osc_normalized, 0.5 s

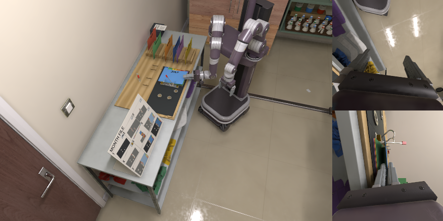R 484 -123 43, 76 -64 -7, 11 2 99, 9. L 403 230 113, 0 0 -100, 0 100 0, 94. Base. Camera 1416 864 1482, -34 -47 -81, -75 65 -6

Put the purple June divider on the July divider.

[-0.228, 0.084, 0.065, -0.013, 0.009, 0.023, 0.80, 0.000, 0.000, 0.000, 0.000, 0.000, 0.000, -1.00, 0.000, 0.000, 0.000]
